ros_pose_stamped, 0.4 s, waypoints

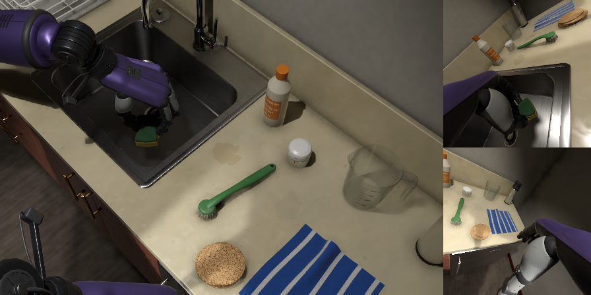R 653 114 1129, 0 0 -100, 100 0 0, 168, tips 26 -18 216, 37 182 218, 7 183 219, -22 184 213, -49 181 180. L 578 727 879, 0 0 -100, -100 0 0, 41, tips 27 -44 218, 37 -112 220, 7 -111 220, -22 -105 213, -48 -108 191. Camera 759 -69 2021, 2 54 -84, 100 0 2
right_pose: {position: {x: 0.6527, y: 0.1136, z: 1.1291}, orientation: {x: 0.708, y: 0.707, z: 0.000, w: 0.000}}
right_gripper: {position: 0.1680}
right_thumb: {thumb_x: 0.0262, thumb_y: -0.0185, thumb_z: 0.2162}
right_index: {index_x: 0.0369, index_y: 0.1823, index_z: 0.2183}
right_middle: {middle_x: 0.0069, middle_y: 0.1831, middle_z: 0.2193}
right_ring: {ring_x: -0.0219, ring_y: 0.1838, ring_z: 0.2128}
right_little: {little_x: -0.0491, little_y: 0.1807, little_z: 0.1800}
left_pose: {position: {x: 0.5783, y: 0.7275, z: 0.8794}, orientation: {x: 0.706, y: -0.708, z: 0.000, w: 0.002}}
left_gripper: {position: 0.0412}
left_thumb: {thumb_x: 0.0269, thumb_y: -0.0443, thumb_z: 0.2184}
left_index: {index_x: 0.0372, index_y: -0.1121, index_z: 0.2200}
left_middle: {middle_x: 0.0070, middle_y: -0.1113, middle_z: 0.2195}
left_ring: {ring_x: -0.0220, ring_y: -0.1055, ring_z: 0.2129}
left_little: {little_x: -0.0480, little_y: -0.1083, little_z: 0.1912}

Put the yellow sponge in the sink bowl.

right_pose: {position: {x: 0.6529, y: 0.1135, z: 1.1289}, orientation: {x: 0.708, y: 0.707, z: 0.000, w: 0.000}}
left_pose: {position: {x: 0.5768, y: 0.7276, z: 0.7934}, orientation: {x: 0.707, y: -0.707, z: -0.001, w: 0.000}}
left_gripper: {position: 0.0263}
left_thumb: {thumb_x: 0.0268, thumb_y: -0.0512, thumb_z: 0.2168}
left_index: {index_x: 0.0371, index_y: -0.1095, index_z: 0.2194}
left_middle: {middle_x: 0.0071, middle_y: -0.1101, middle_z: 0.2183}
left_ring: {ring_x: -0.0219, ring_y: -0.1047, ring_z: 0.2127}
left_little: {little_x: -0.0480, little_y: -0.1086, little_z: 0.1912}
